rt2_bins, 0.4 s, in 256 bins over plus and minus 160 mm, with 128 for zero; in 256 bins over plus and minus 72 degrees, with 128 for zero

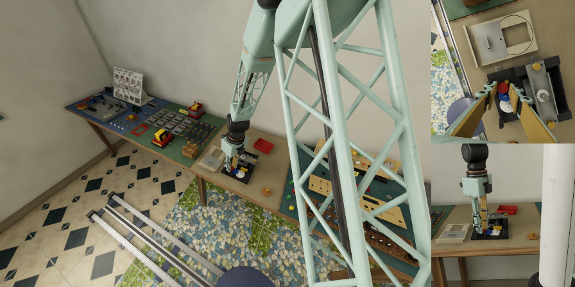R 546 407 51, 0 0 -100, 91 -41 0, 37. Camera 51 248 782, 61 33 -72, 48 -88 0

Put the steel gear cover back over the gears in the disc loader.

0 128 132 154 128 128 129 202
